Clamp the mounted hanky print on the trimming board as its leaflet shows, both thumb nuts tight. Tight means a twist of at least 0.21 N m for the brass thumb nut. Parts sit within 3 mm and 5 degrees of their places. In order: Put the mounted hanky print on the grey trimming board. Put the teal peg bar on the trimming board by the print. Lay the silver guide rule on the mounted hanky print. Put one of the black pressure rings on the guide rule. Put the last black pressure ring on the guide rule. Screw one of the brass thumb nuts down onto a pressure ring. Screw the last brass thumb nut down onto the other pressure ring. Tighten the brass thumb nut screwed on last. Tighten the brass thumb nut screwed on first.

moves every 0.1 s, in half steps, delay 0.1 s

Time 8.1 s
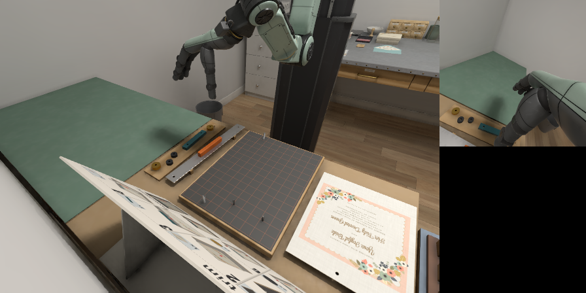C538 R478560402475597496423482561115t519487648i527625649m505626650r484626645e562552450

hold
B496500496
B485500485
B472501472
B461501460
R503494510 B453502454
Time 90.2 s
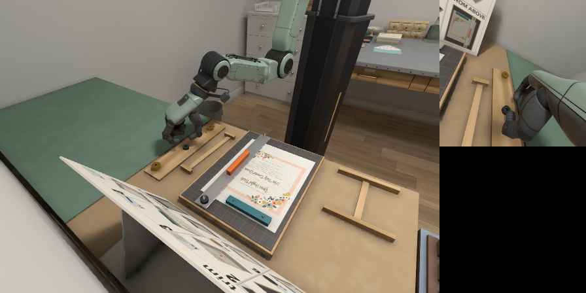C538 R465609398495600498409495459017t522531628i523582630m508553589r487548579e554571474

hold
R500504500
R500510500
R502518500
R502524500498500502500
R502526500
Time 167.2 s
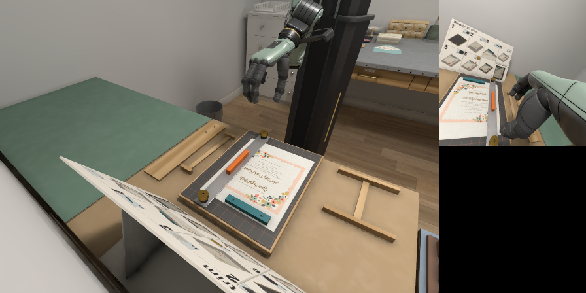C538 R530571400489595472414477455070t519512648i530600649m508601650r487548580e574574502

hold
hold
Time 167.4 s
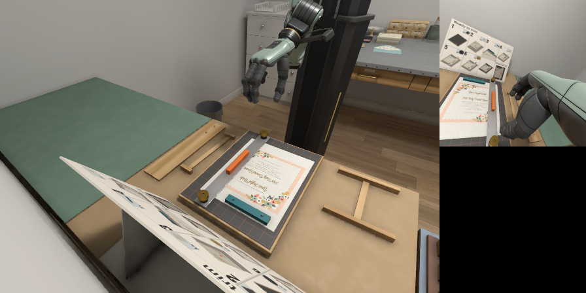C538 R530571400489595472414477455070t519512648i530600649m508601650r487548580e574574502

done
